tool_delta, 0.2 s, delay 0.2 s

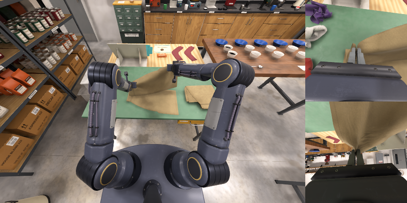R 159 511 699, -1 53 85, -100 0 -1, 4. L -183 649 636, 1 67 74, 100 0 -1, 5. Base. Head 0 55. Camera 1592, 0 82 57, 100 0 0

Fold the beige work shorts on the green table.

R501500498500500500496 L500500499500500500497 B500500500
